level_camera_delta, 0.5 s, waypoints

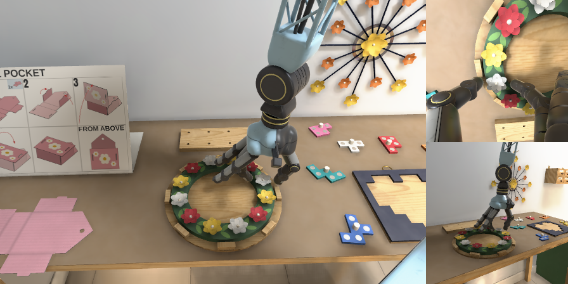R 125 541 507, -3 100 1, -99 -3 10, 53, tips 0 -39 176, 30 118 163, 0 37 178, -30 119 162. Camera 593, -1 64 77, 100 1 0

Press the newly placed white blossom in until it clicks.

R480479502500500500501t500500500i500508494m500500500r500503497
